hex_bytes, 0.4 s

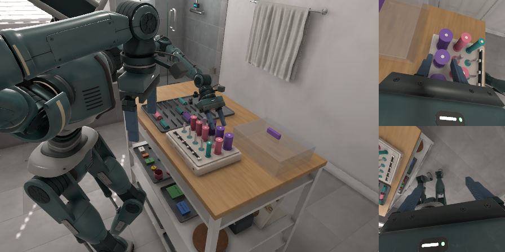R -89 283 463, 0 100 0, -18 0 -98, 110. L 151 546 881, 35 72 -60, -86 0 -50, 45. Base. Camera 662, 2 53 85, 100 -5 0

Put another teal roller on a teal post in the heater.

8008008008008008000008E281E68B8027FC61BBA9800800800
